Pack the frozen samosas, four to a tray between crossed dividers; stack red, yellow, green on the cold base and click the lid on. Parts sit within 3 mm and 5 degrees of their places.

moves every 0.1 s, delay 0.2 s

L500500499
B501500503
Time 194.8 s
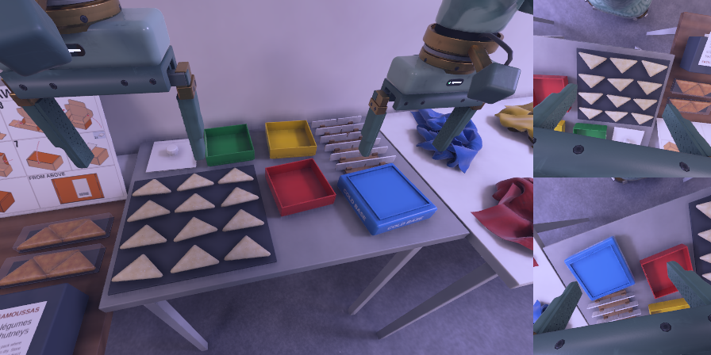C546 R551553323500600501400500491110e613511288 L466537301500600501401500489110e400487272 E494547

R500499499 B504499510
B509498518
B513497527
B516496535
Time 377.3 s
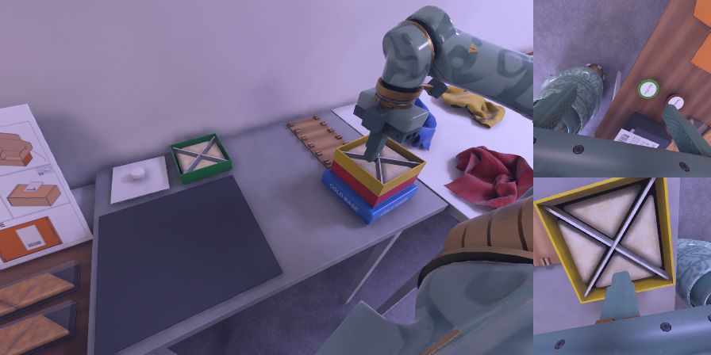C545 R553576347499600500550501413000e614537310 L390571194500600500435500576110e408538128 E460546

hold
hold
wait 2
R507498498
R515496496e506507489 Le499500500
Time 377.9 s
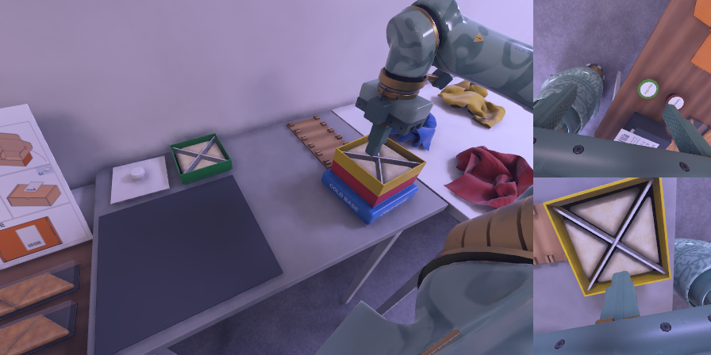C545 R553572347499600500550501413000e613537311 L390571194500600500435500576110e408538128 E460546

R522497493
R526500492
R523502494500499499500
R516502496
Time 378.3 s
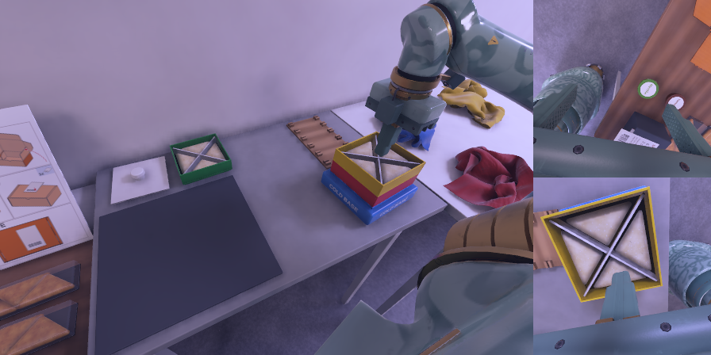C545 R559572346499600500550501413000e616539306 L390571194500600500435500576110e408538128 E460546

R508501498
hold
hold
hold
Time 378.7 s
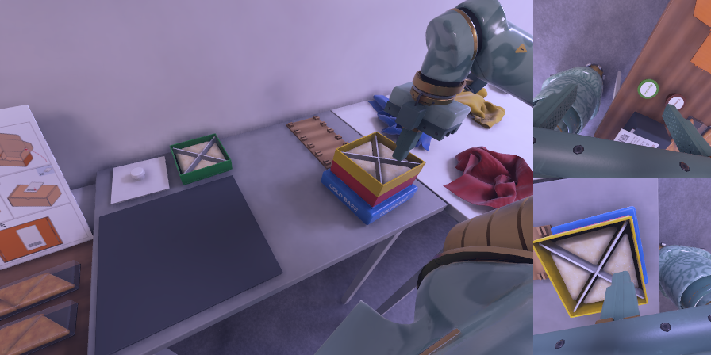C545 R566573344499600500551501414000e619540300 L390571194500600500435500576110e408538128 E460546

R499510500
R499519500
R499520500
R500516500e501507498
R500509500e500505499
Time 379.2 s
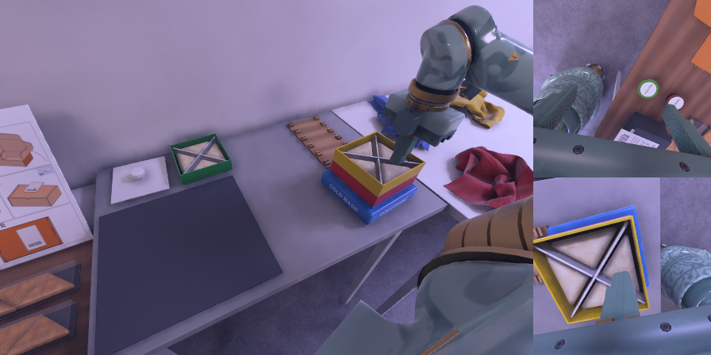C545 R566577344500600500551500414000e619541299 L390571194500600500435500576110e408538128 E460546

Re500502500
hold
hold
R502501499
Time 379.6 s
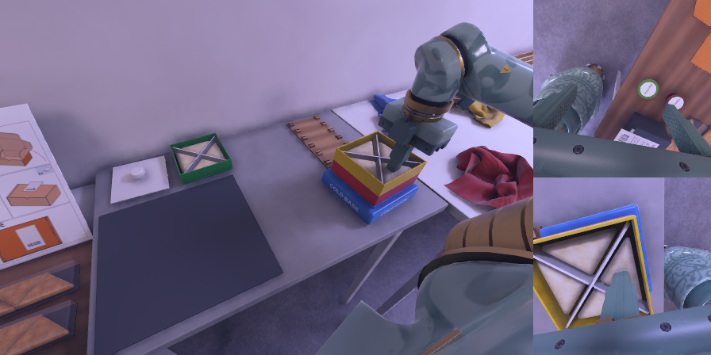C545 R566581344500600500550500414000e620542298 L390571194500600500435500576110e408538128 E460546

R503501499
R503501499499500500500
hold
hold
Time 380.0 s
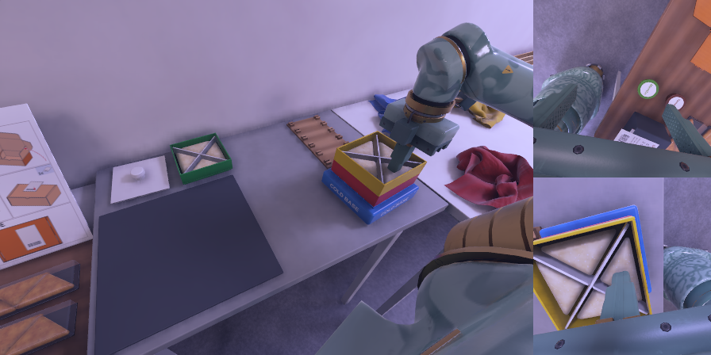C545 R566581344499600500551501414000e620542298 L390571194500600500435500576110e408538128 E460546

hold
R500501500
R500500500
R500498499
R500494499
R500489500
R500486500
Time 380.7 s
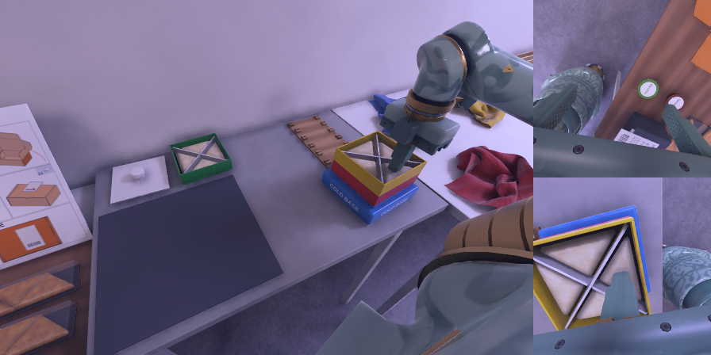C545 R566580343500600500550500414000e620542298 L390571194500600500435500576110e408538128 E460546

R500484500
R501485500
R501491500
hold
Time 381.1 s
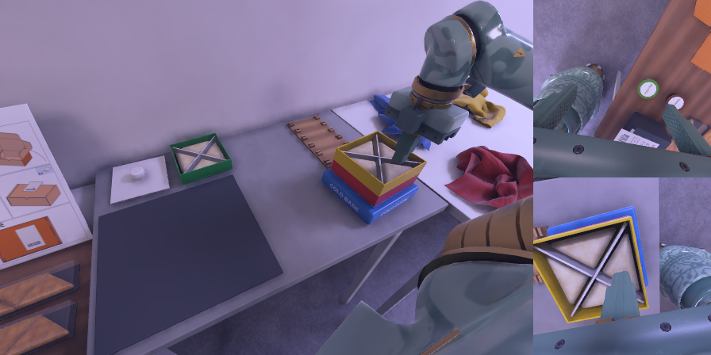C545 R566574344499600500551500414000e620540299 L390571194500600500435500576110e408538128 E460546

hold
hold
hold
R490500501
R478501504
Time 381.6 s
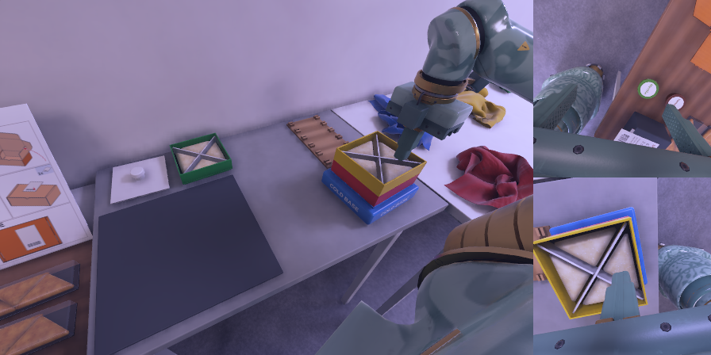C545 R566572344499600500550500414000e620539299 L390571194500600500435500576110e408538128 E460546

R464502507500501500500
R454503509
R448503510501501501500
R446504510501501501516
